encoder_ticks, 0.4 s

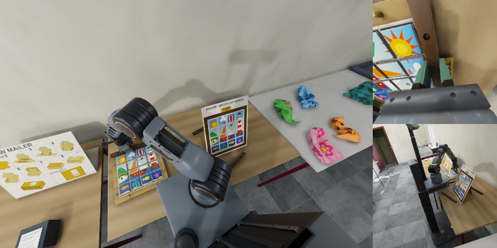R joints -34 50 91 0 39 -51, 480 278 45, 0 0 -100, 100 -9 0, 22. Torso joints 584. Base. Camera 5 130 753, 53 -29 -80, -48 -88 0
1665,2618,3080,2045,2493,1469,22,584,0,0,2048

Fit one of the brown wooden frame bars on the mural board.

1668,2605,3089,2043,2496,1464,35,584,0,0,2048
